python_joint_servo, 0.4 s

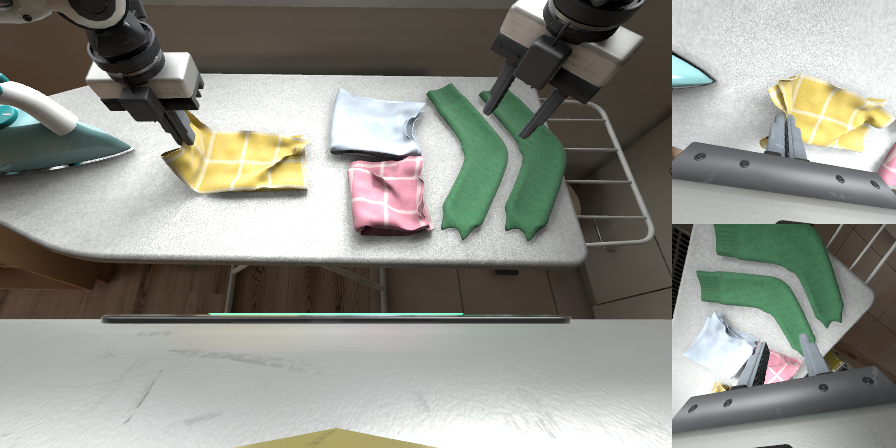R joints 98 56 -101 117 -88 84 -74, 389 -220 1012, 0 0 -100, -71 -70 0, 43. L joints 102 50 -120 109 91 -68 57, 415 226 943, 0 -1 -100, 0 -100 1, 2. Torso joints 474. Base. Head 0 66. Camera 100 0 1324, 41 0 -91, 0 -100 0
right.servo_j([1.706, 0.986, -1.757, 2.048, -1.538, 1.472, -1.295])
right.gripper.move(0.043)
left.servo_j([1.777, 0.875, -2.095, 1.900, 1.588, -1.179, 0.989])
left.gripper.move(0.002)
torso.move(0.474)
base.move(0.000, 0.000, 0.000)
head.move(0.000, 1.150)

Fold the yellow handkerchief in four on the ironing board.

left.servo_j([1.836, 0.806, -2.096, 1.920, 1.622, -1.219, 1.054])
left.gripper.move(0.000)
